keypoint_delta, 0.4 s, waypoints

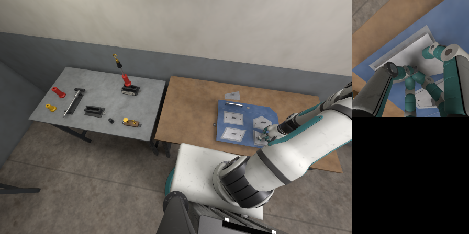R 577 855 270, 0 100 0, 16 0 99, 1, tips 0 -5 144, 43 -14 146, 6 8 142, -6 8 142, -113 -36 129. Base. Camera 922, 0 90 44, 100 0 0

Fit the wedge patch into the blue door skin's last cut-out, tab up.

R500514500500500504499500495t500508494i501500501m495495496r504495496l499500500 B500500500
